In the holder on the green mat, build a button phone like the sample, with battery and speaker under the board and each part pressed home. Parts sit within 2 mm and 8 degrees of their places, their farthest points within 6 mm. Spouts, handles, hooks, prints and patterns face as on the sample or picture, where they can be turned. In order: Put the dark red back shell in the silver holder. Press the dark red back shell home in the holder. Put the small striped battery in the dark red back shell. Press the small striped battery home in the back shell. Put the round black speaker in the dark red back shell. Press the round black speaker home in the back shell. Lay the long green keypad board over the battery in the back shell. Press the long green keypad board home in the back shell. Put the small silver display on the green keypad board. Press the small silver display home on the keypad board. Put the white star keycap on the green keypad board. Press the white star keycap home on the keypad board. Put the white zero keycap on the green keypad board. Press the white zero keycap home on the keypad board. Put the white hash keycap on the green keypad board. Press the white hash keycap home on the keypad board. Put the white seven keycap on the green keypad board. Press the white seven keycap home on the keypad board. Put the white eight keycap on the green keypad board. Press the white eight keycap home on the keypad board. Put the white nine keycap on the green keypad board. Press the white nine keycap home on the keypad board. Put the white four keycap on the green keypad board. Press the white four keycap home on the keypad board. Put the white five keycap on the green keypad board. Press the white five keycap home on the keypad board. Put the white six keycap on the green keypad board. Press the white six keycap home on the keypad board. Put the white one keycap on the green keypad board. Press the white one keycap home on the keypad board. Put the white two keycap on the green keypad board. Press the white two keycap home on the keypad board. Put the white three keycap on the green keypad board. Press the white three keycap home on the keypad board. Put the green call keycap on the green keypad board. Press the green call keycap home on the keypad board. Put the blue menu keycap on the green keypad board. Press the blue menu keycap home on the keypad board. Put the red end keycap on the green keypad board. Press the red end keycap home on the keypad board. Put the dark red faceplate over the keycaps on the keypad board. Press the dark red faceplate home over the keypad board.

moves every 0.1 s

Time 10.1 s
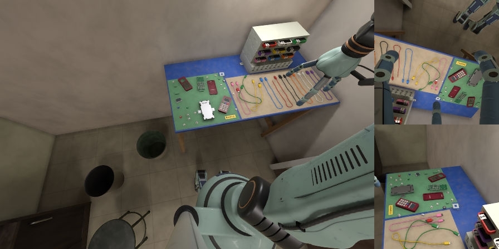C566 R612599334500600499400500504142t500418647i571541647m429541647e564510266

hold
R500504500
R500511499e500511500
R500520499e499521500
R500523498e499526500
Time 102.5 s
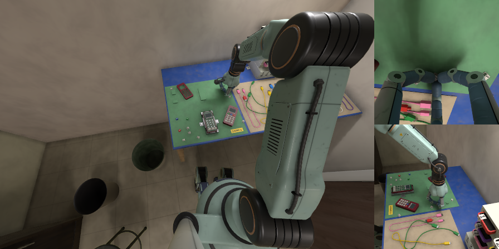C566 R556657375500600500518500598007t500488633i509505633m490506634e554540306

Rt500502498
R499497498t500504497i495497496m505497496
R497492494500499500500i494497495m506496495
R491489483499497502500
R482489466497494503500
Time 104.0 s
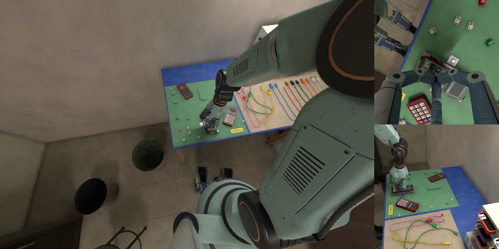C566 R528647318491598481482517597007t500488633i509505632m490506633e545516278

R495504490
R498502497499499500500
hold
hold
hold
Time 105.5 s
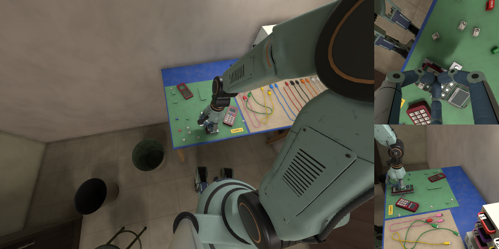C566 R526649315493598484480514597007t500487633i510505633m491505632e544516278

Rt500504497i495497497m504498497
R500500501t500501499i498499499m501499499
Rt500499500i501501500m499501500
Rt500497500i503502500m497502500
Rt500495500i505503500m495503500
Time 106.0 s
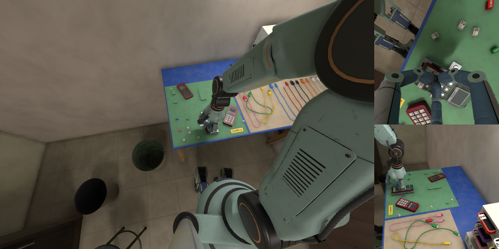C566 R526649315493598484480514597009t500486633i511506633m490506632e544516278

Rt500497500
hold
Rm499501501
R500499500501500500500
R500497500504500498500
R499496500508500495500
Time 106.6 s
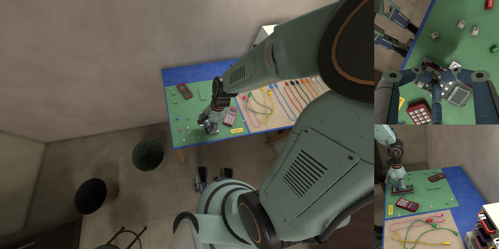C566 R526649315494599487480512597017t500483633i515508633m486508633e544515276

R496497503510500494500
R494499506510500495500
R496502506
R499505503502500499500
R501508501501500500500
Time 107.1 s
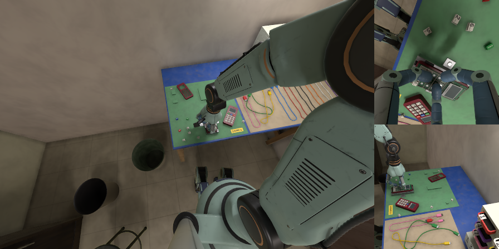C566 R524649318501600500481500598017t500483633i515508633m486508633e543514274

R500509500
R500508500
Rt500497504
hold
R500505501t500496506
Rt500496507
Rt500495508
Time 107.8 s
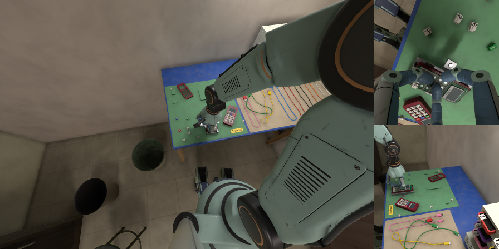C566 R524650318500600500481500598016t500486629i515508633m486508633e542514275

Rt500494508
Rt500493509
hold
R500502501t500489509i503502500m497502500
R500495501t500487509
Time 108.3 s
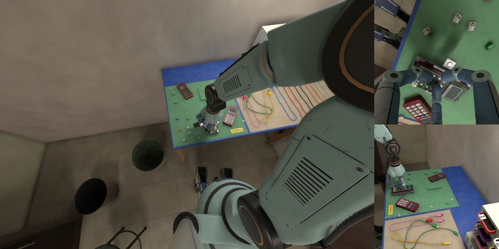C566 R524649318500600500481500598020t500483633i516509633m484509633e543514274

R502491500500499500500t500487507
R507489500500497500500
R519492502500492500500t500500498
R536498505500485500500t500506495
R550503508500480500500t500507495
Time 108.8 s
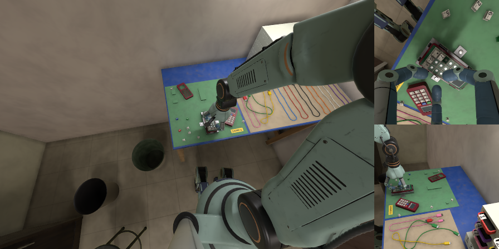C566 R536646320500600500464500593026t500476635i518510633m483510633e546512271

R557507509500476500500
R559508509500475499500
R560509509500475499500t500501499
R555509508500477499500
R547508507501480499500
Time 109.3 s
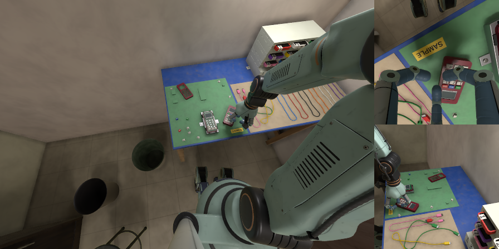C566 R566651324499600499428500569024t500480633i518510633m483510633e556515276

R534508505501485499500
R519508503500492499500
R509506502500496499500
hold
R501501500
hold
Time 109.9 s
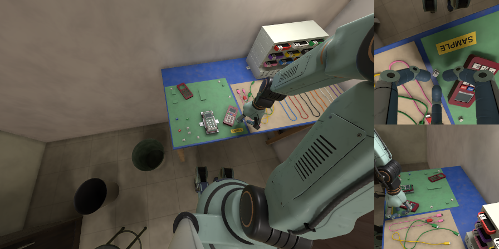C566 R574653326500600500420500560024t500480633i518510633m483510633e560517280

hold
R500504500t500505500i495497500m505497500
R500508500
R500508500i495497499
R500505500t500504500i495497499m505497499
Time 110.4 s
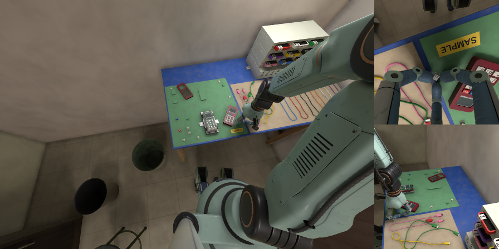C566 R574656326500600500420500560013t500485633i513507633m487507633e560519282

Rt500504500i495497500m505497500
Rt500504500i496498500
Rt500504500i496498500m504497500
Rt500501499i498499498m502499498
Rt500501498i497498497m503498497
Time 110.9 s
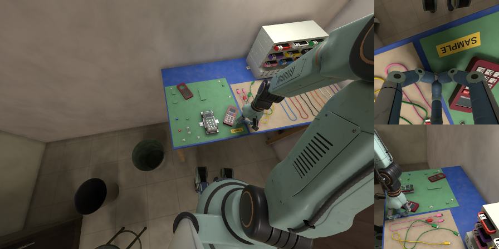C566 R574656326500600500420500560007t500488633i509505633m491506633e561519282

hold
R499500500t500503498i496498497m504498497
R499493500499501500500t500505497i494497495m506497495
R495486499498504500500
R480483496497512499500i494496495
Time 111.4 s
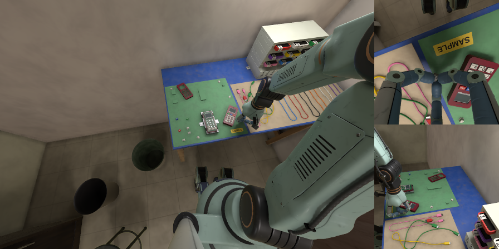C566 R572653325500600498423502564007t500487633i509505633m491505633e559518281

R463484493494519499500
R450488490492523500500
R445493489492525501500
R444495488492525502500
R445496488492525502500
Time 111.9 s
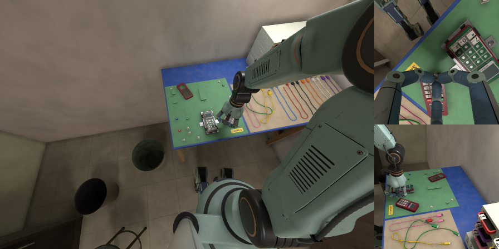C566 R544647319497599485458513590007t500487633i509505633m491505633e551515277

R452497490493522503500
R462499492495517503500
R475502494496511503500
R486505496498506502500
R494504499499503501500
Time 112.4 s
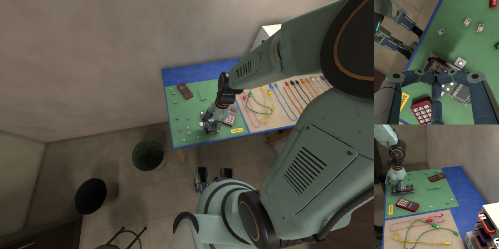C566 R530648315491597479479518596007t500487633i509505633m491505633e546516278

hold
hold
hold
R500503501
R500505501
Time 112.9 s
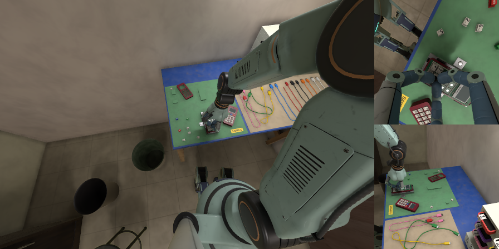C566 R529649315490597479480519596007t500487633i509505633m491505633e546516279

R501504502
R502502503501500500500
R501501502503500499500
R500500501505500497500
R500500500504500498500
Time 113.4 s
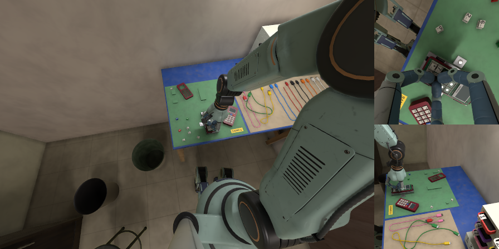C566 R530650316492598484480515597007t500487633i510505633m491505632e546516279

hold
hold
Rt500504497i495497497m504497497
R500500501t500501499i498499499m501499499
Rt500499500i501501500m499501500
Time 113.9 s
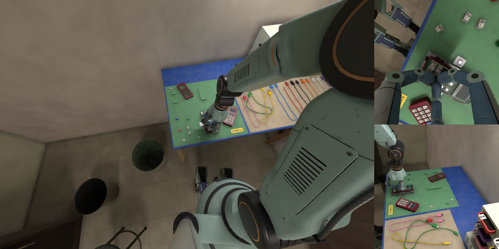C566 R530649316492598484481514597007t500487633i510505633m491505632e546516278

Rt500497500i503502500m497502500
Rt500495500i504503500m496503500
Rt500497500i504503500m496503500
Rm497502500
hold
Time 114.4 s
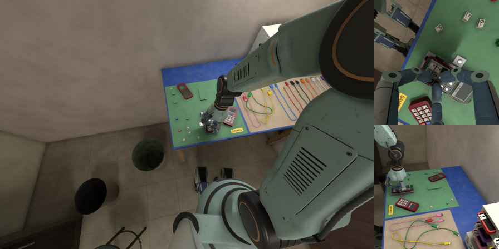C566 R530650316492598484480514597017t500483633i514508633m486508632e546516278

R500499500501500499500
R499497500504500498500
R498495500508500496500
R497497503510500495500
R495499506510500495500
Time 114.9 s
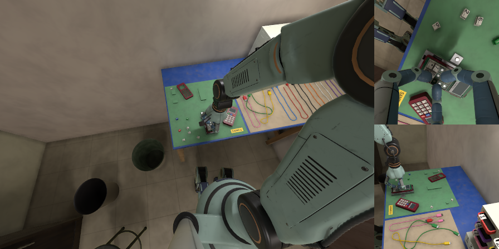C566 R529648318498600496481503598018t500483633i514508633m486509632e545513274

R496502506506500497500
R499505503502500499500
R501508501
R500510500
hold
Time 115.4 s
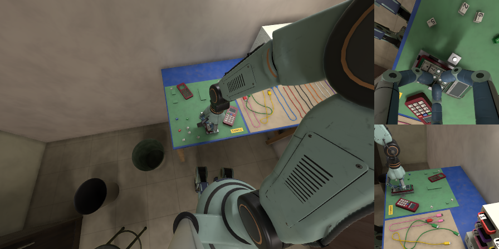C566 R528651319500600500481500598016t500485629i514508633m486509632e544514275

R500506501t500498504
Rt500497505
Rt500496506
Rt500496507
Rt500495508
R500502501t500491508i503502500m497501500
R500495501t500490508
R498490502t500490507
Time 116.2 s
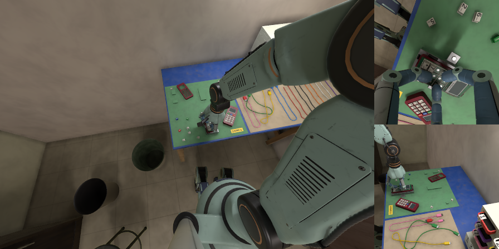C566 R528650319500600500481500598019t500483632i516509633m484509632e544514274

R495488505501499500500t500493504
R488489514500498500500t500501498
R476493528500496500500t500504496
R465498540500494500500t500505496
R459501547500493500500
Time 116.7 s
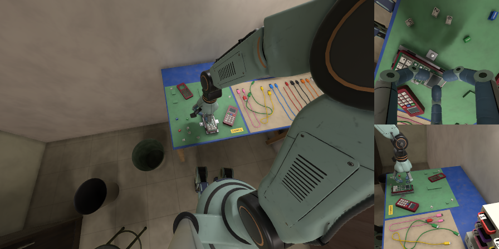C566 R518645330500600500475500597025t500479634i517510633m483510632e541516278

R457502549500493500500
R457502550500493500500
R457502550501493501500
R457502549501493501500
R457502549501493501500
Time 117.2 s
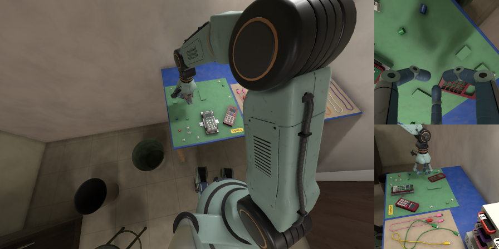C566 R495646357501600499463501593024t500480633i517510633m483510632e528532295

R457502549501492501500
R461502546501493500500
R466503540501494500500
R476504529501496501500
R486506517501498501500
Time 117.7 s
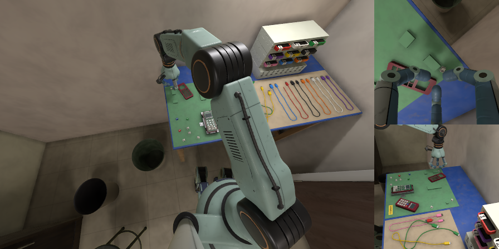C566 R475647379501600499452501588024t500480633i517510633m483510632e515555308

R493505508
R497503503
hold
hold
hold
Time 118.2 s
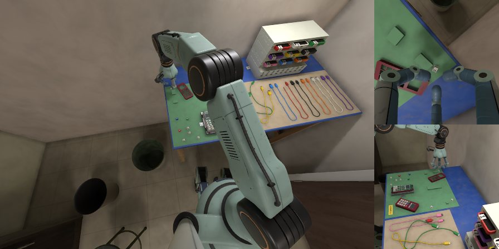C566 R473649381500600500452500588024t500480633i517510633m483510632e514559309

R500501500500505500500
R500502500500512500500
R501504499500523500500
R501506499500534500500
R501506499500541500500
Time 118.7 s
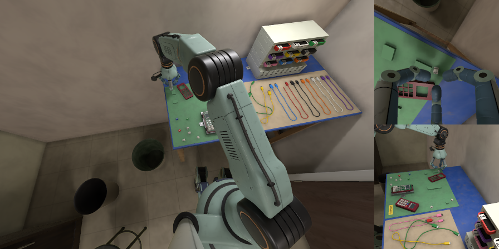C566 R473651381501600500492500600024t500480633i517510633m483510632e514559310

R501507499500543500500
R501506499500538500500
R501505499500531500500
R500504499500521500500
R500502499500513500500
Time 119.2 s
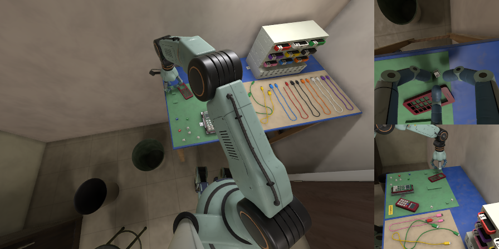C566 R474654380501600500547500588024t500480633i517510633m483510632e514560310

R500501500500506500500
hold
hold
hold
R500504500t500505499i496497500m504498500
R500508500
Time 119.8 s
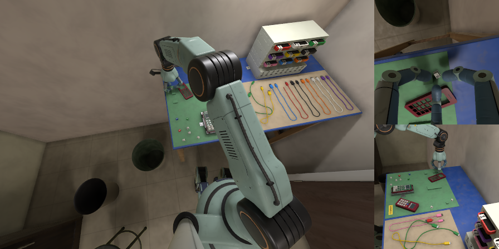C566 R474655381501600500550500587019t500483633i516509633m485509632e514560310

R500508500t500504500i496497500m504498500
R500505500t500504500i495498500m504498500
Rt500504500i495498500m504498500
Rt500504500i495498500m504498500
R500501500t500504500i495497499m504498500
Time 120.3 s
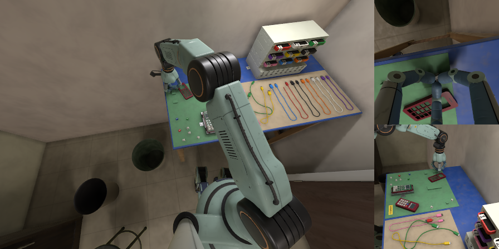C566 R474657381501600500550500587007t500489632i509506633m490506633e514561311

Rt500502500i498498499m502499500
Rt500501499i497498497m503498497
hold
R501500500t500502498i495497496m504498496
R503495497501497500500t500503498i493496495m506497495
R507490492501491500500t500504498
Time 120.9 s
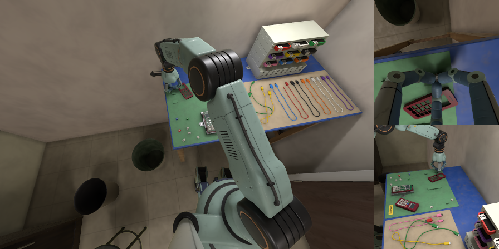C566 R475655379501600501547499588007t500489632i510505633m490506632e514560310

R516489482502478500500
R525492472503465500500t500503498m505497497
R531493465503457501500t500502499i496498498
R528495470502463501500t500503502i498499502m501499503
R514498485501481500500m502499503
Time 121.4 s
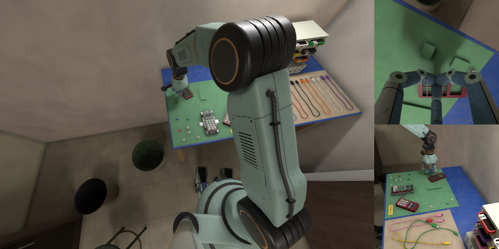C566 R487652366498600505491495599000t500491632i506503631m493504631e523539301

Rt500504501
R499501500t500502498i497499498m502499498
Rt500504497i495497496m504498497
R500499500500500500500
R500494500t500502498i498498497m502499498
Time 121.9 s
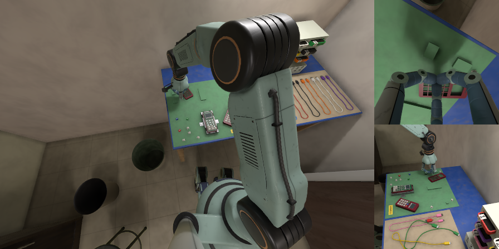C566 R488651365498600505486495599000t500492633i506504633m493504633e524538300

R499486501t500495499i504502499m496502499
R492475509499499500500t500489501i510505500m491505500
R482466521498498499500t500489500i510506500m490506501
R475468528497498498500m493504501
R472475531497498498500
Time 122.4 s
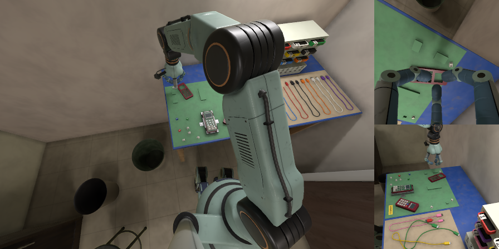C566 R479636375500600502484498599022t500481633i516509633m484509633e521541301

R477485525498499499500
R485492516499499500500
R493495508
R498498503500500500500
hold
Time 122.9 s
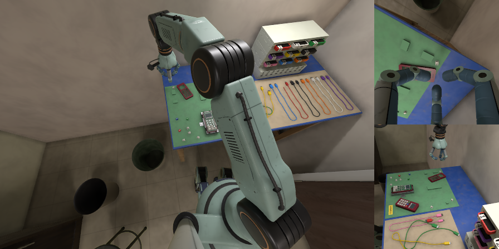C566 R474633381500600500483500599023t500480633i517510633m483510633e516552306

hold
R500504501500506500500
R501509501500513500500
R502517502500524500500
R503524503500535500500
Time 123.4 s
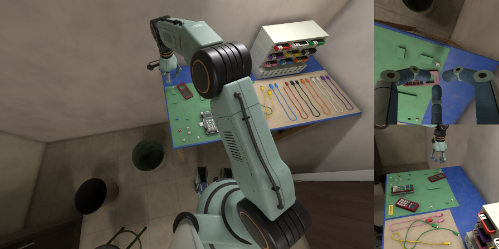C566 R474637381500600500503500600023t500480633i517510633m483510633e515554307

R504529504500542500500
R504530504500543500500
R504527503500540500500
R503522503500533500500
R502515502501523500500
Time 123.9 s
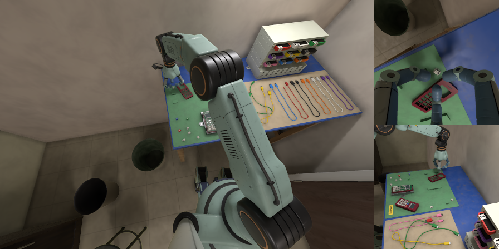C566 R476652383501600500572500569023t500480633i517510633m483510633e515560311

R501509501501513500500
R501503500500506500500
R500501500
hold
hold
R500504500500500500500t500506500i496497500m505497500
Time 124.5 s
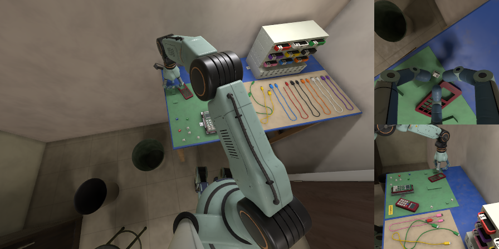C566 R476654383501600500578500563023t500480633i517510633m483510633e515561311

R500509500500501500500
R500509500t500505500i496497500m505497500
R500505500t500504500i495498500m505497500
Rt500504500i495498500m505497500
Rt500505500i495498500m505497500
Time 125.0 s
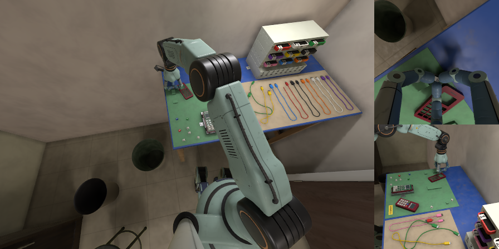C566 R476657383501600500578500562008t500488633i511506633m490506633e515563312

Rt500500499i499499499m501499499
Rt500501498i497498497m504498496
hold
hold
R503495497500496500500
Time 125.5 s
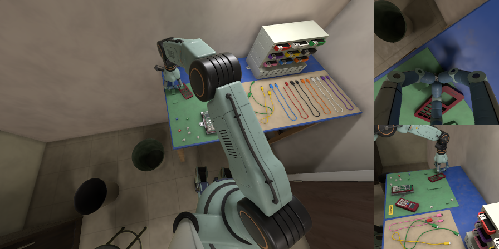C566 R476657383501600500578500562007t500488632i511506633m491505633e515563312

R507489492500491501500t500503499i495498497m505497497
R516488481500479502500t500503498m505497496
R524491471500468503500i494498496
R529494465500461503500t500504498i494497496m506497496
R533495462499456504500t500504497i493497495m507496495
